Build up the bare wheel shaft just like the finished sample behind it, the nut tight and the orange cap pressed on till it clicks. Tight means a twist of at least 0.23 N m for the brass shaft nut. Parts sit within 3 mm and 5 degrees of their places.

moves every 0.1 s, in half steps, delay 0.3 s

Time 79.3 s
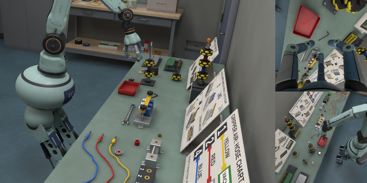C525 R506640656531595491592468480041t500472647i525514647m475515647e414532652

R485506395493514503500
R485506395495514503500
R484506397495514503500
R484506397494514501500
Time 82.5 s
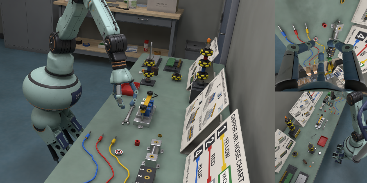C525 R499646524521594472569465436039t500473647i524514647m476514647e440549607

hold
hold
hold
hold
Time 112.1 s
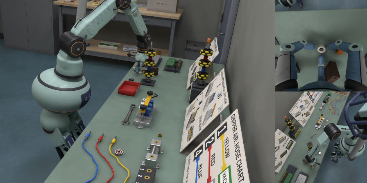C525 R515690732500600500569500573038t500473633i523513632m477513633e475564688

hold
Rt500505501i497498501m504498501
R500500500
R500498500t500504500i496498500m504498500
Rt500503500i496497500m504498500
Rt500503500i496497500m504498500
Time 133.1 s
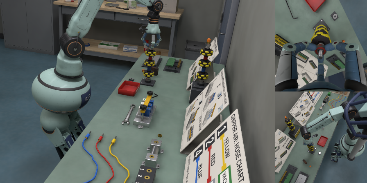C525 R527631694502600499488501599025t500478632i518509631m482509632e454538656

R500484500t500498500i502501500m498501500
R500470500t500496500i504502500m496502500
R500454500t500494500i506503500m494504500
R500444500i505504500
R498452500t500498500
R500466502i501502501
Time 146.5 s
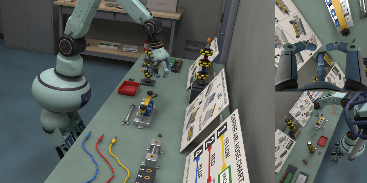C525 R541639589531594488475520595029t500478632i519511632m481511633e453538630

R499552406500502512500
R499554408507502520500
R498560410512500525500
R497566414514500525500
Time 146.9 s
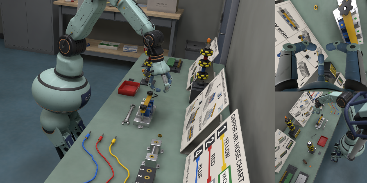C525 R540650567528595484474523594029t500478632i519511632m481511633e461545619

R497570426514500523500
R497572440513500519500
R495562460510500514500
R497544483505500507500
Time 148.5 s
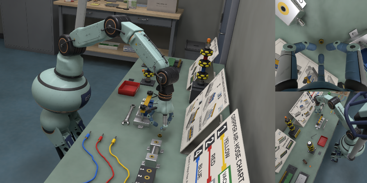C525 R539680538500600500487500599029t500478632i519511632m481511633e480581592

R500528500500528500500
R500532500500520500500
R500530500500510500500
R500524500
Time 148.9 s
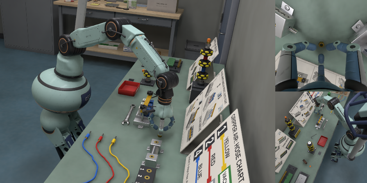C525 R538685538500600500512500599029t500478632i519511632m481511633e481584591

R500514500
hold
hold
Rt500506500i496497500m504497500
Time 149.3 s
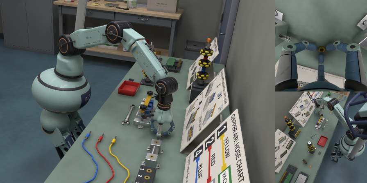C525 R539691538500600500522500598029t500478632i519511632m481511633e482587590

R500498500
Ri496497500m504498500
Rt500503500i496498500m504498500
Rt500503500i496498500m504498500
Rt500503500i496498500m504498500
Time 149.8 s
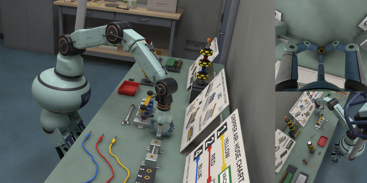C525 R539692538500600500521500598021t500482632i517510633m483509632e482588590

Rt500499500i499500500m501500500
R500498500t500501499i497498498m503498498
R500492500t500503497i494497495m505497495
R500482500t500505497i492496495m507496495
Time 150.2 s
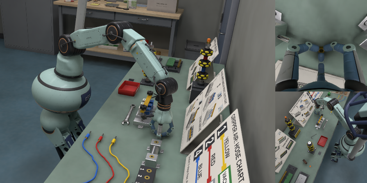C525 R539691538500600500521500598014t500485633i513508633m487508633e482588590

R500470500i493497495
R500462500i494497496
R500462500
R498472500
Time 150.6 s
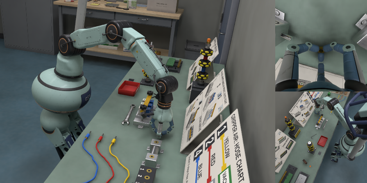C525 R539689538500600500521500598012t500486632i512507632m487507632e482586590

R500486500
hold
R500500500
hold
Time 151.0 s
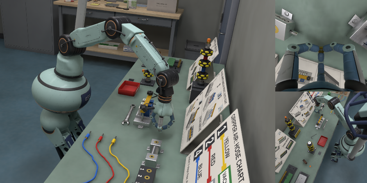C525 R538682538500600500521500598012t500486632i512507632m488507632e481582591

R502498502t500505497i492496495m508496495
R511492516498498500500t500510493i487492490m514493490
R521484532496494497500t500513491i483490486m517491486
R531472554494486491500
R536464572490478486500m517490486
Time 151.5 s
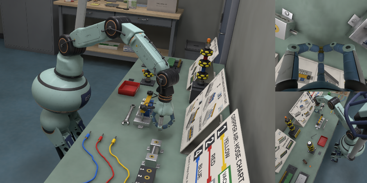C525 R539681539500600500521500598012t500486632i512507632m488507632e481582592

R532460579485474483500
R529460576483474481500
R526458578484474479500
R522458581486474479500
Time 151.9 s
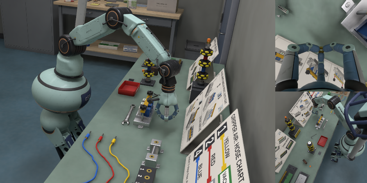C525 R546675552508600494509505599012t500486631i512507632m488507632e481573600

R521456587487472481500
R518452589490472488500
R518450591493470495500
R514450592496470499500
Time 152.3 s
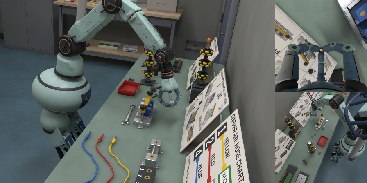C525 R552666569525596485491518598012t500486631i512507632m488507632e475558613

R509450595498470502500
R505448592497470504500
R501448594497470504500
R497448593498470502500
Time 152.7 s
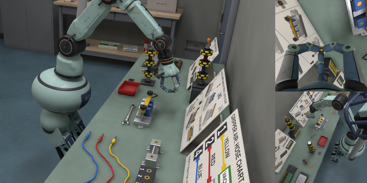C525 R555654590532594486470524592012t500486631i512507632m488507632e469549625

R493450592497470504500
R491450594497470504500
R487450595498470502500
R481452592500470502500
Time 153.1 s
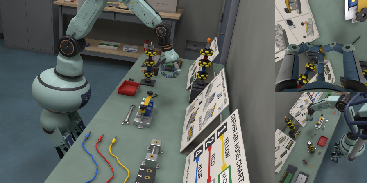C525 R555643611533594491449526582012t500486631i512507632m488507632e462542633

R477452593500470502500
R475454593498470502500
R472456595498470502500
R469458592497470504500
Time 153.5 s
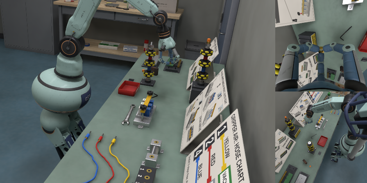C525 R552632631533594496432527568012t500486631i512507632m488507632e453537640

R465460591499470506500
R463460593499470508500
R463466589497470514500
R464472587496472522500
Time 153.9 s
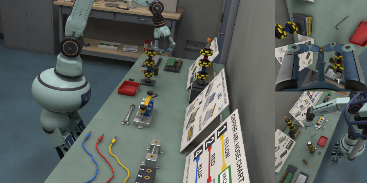C525 R545622652532595501418528550012t500486632i512507632m488507632e444534644

R466480583495474526500
R466486583495474528500
R466496583495474526500
R469506580494476523500
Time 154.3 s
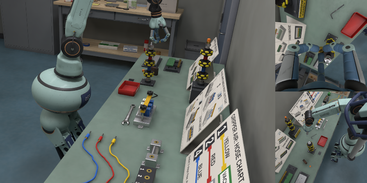C525 R536615672521598503406519530011t500486632i512507632m488507632e442533646

R478514563495480517500
R490518545498486510500
R496514522501492506500
hold
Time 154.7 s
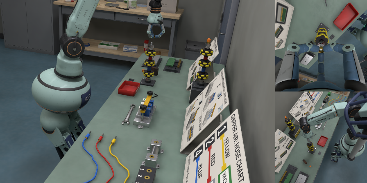C525 R528615689503600500401503511011t500486632i512507632m488507632e448535652

hold
R500500500
R500502500
R500510500500500498500
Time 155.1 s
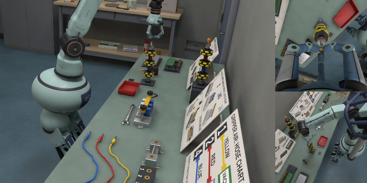C525 R527617693499600500400499506011t500486632i512507632m488507632e452537655

R500518500
R500520498
R500518498
R500514500
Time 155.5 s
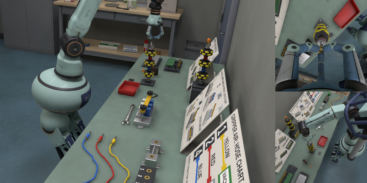C525 R527619693500600500400500506011t500486632i512507632m488507632e452537655

R500512502
R500512502
R498508502
R498508502
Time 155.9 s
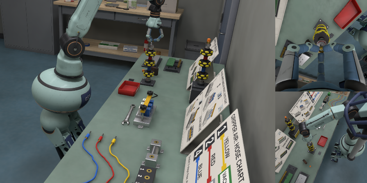C525 R528622693500600500400500506011t500486632i512507632m488507632e453537655

hold
hold
hold
R502506500
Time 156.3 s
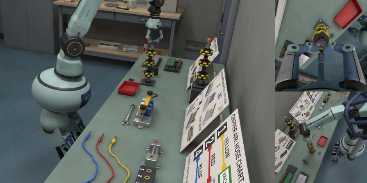C525 R527624693500600500400500506011t500486632i512507632m488507632e453537655

R502510500
R502512500
R502510500500508500500
R502506500500544500500
R502504500500582500500m518490485
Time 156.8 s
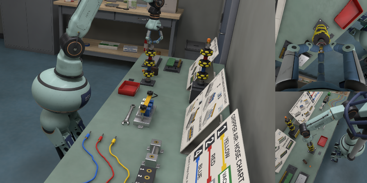C525 R527625693500600500400500506011t500486632i512507632m488507632e453538656

R502504500498600500500
R502504502498604500500
R502504502500602500500
R502504500500602500500
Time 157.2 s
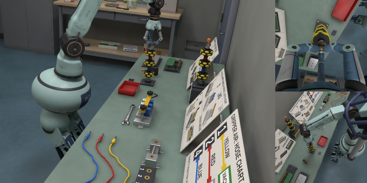C525 R527626693500600500411500546011t500487631i512507632m488507632e453538656

R502504500500602500500
R504504503500604500500
R504504503500604500500
R504504501500604500500
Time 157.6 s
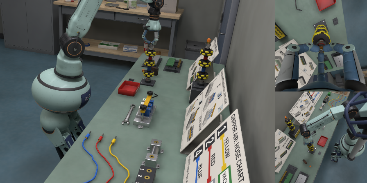C525 R527626693501600500468500595011t500487631i512507632m488507632e453538656

R504504501500602500500
R504504501500604500500
R504504501500602500500
R504504501500604500500
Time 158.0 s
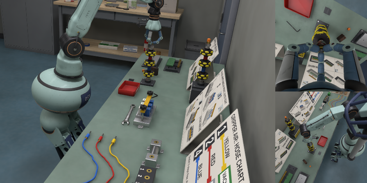C525 R527626693501600500545500589011t500487631i512507632m488507632e453538656

R504504501500604500500
R504504501500604500500
R504504501500604500500
R504504501500604500500
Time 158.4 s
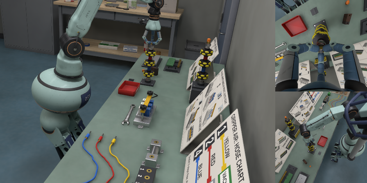C525 R527626693501600500594500533011t500486631i512506632m488507632e453538656

R502504500500604500500
R502504500500604500500
R504504501500602500500
R504504501500604500500
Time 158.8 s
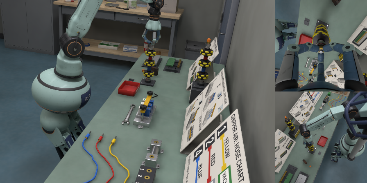C525 R527626693500600500590500457011t500486631i512506632m488507632e454538656

R504504501500604500500
R502504500500604500500
R502504500498604500500
R502504500498604502500
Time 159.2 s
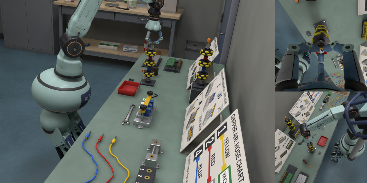C525 R527626693500600500534500406011t500486631i512507632m488507632e453538656

R502504500500604502500
R502504500500598500500
R502504500500560500500
R502504500500522500500
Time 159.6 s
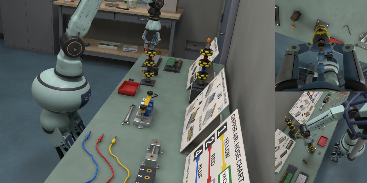C525 R527626693500600500458500409011t500487631i512507632m488507632e453538656

hold
hold
R502498500t500509493i487492490m514493489
R502494500500494500500t500503498i495497497m505497497
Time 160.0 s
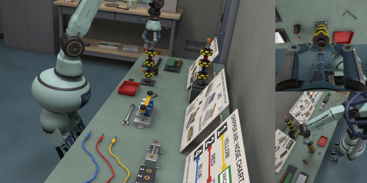C525 R527626693500600500428501430011t500487631i512507632m488507632e453538656

R502492500500456500500t500499500i501500500m499500500
R502494500500416500500t500496500i503501500m497501500
R502500500500396500500t500494500i505503500m496502500
R500500500500394500500
R500500500500394500500t500498500m498502500
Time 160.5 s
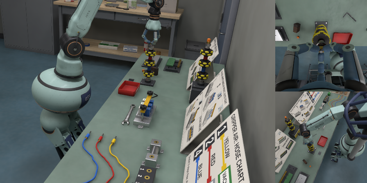C525 R527625693500600500438500421012t500487631i512507632m487507632e453538655

R500500500500394500500
R500500500500394500500t500499501
R500500500500396500500
R500500500502396500500
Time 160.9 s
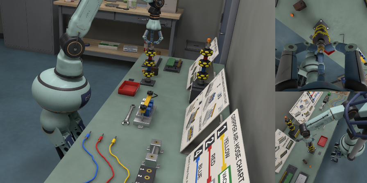C525 R527625693500600500513500401022t500481631i517509632m484509632e453538656

R500500500502394502500
R500500500500394500500
R500500500500394500500
R500500500500394500500
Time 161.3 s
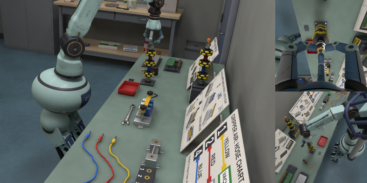C525 R527625694501600500580500441023t500480632i517510632m483510632e453538655

R500500500500396500500
R500500500500396500500
R500500500500392500500
R500500500500394500500
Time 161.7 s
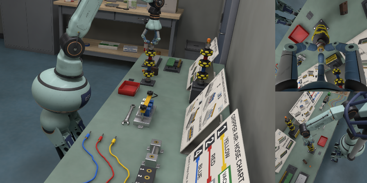C525 R527625693500600500598500518023t500480632i517510632m483510632e453538656

R500500500500394500500
R500500500500396500500
R500500500500394500500
R500500500500394500500
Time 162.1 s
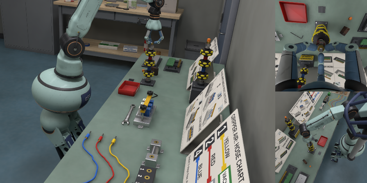C525 R527625693500600500555500583023t500480632i517510632m483510632e453538656

R500500500500394500500
R500500500500394500500
R500500500500394500500
R500500500500396500500
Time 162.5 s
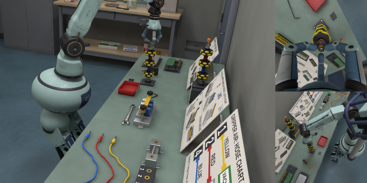C525 R527625693501600500479500598023t500480632i517510632m483510632e453538656

R500500500500402500500
R500500500500438500500
hold
hold
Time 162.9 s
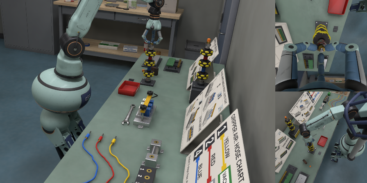C525 R527625693500600500415500552023t500480632i517510632m483510632e453538656

hold
R500502500t500505500i496498500m504498500
R500504500
Rt500505500m504498500
Rt500504500i496498500m504498500
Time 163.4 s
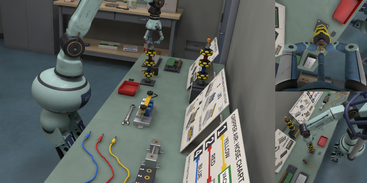C525 R527625693500600500404501527023t500480632i517510632m483510632e453538656

Rt500504500i501500500m502499500
R500500500500506500500t500501500m499500500
R500502500500544500500t500502498i495497497m505497497
R500502500500584500500
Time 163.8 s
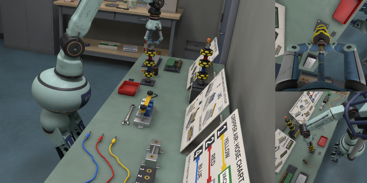C525 R527626693501600500404501528014t500486632i514508632m487508633e453538656

R500500500500602500500i494497497
R500500500500604500500t500503498i493497497m505497497
R500500502500606500500t500504497i493497496m506497496
R500502502500606500500t500505497i492496496m507497496
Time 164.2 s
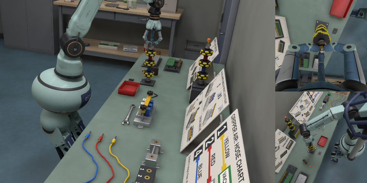C525 R527626693501600500418501557013t500487632i514508632m488507632e453538656

R502502500500604502500i492496495
R502502502500604502500t500506496m508497495
R502502502500604500500i491495494m509496495
R502502502500606500500
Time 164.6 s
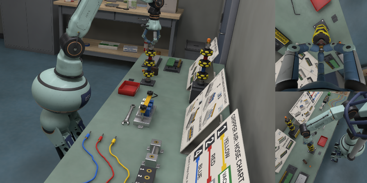C525 R527626693501600500485500599012t500486632i513507632m488506632e453538656

R502502502500606500500t500508495i490494493m510496494
R502502500500604500500m511496493
R502502500498604500500t500509494i489494492m512496492
R502502500498606500500
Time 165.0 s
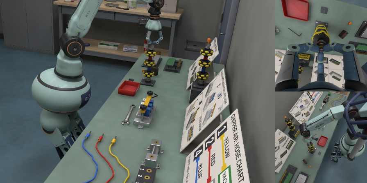C525 R527626693500600500561500580012t500486632i512507632m487506632e453538656

R502502502500606500500t500510494i488492491m514496491
R502502500500606500500
R504502501500606500500t500511493i488491490m515495490
R504502501500608500500t500511492i487491489m516495489
